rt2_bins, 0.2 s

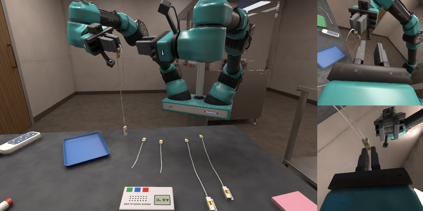R 823 -95 343, 23 96 -17, -86 29 43, 9. L 782 -16 339, -7 -100 1, -92 7 38, 26. Camera 1257 252 323, -86 -40 -31, -42 91 0

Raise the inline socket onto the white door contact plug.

0 139 118 107 108 138 108 255 119 150 142 128 128 128 185
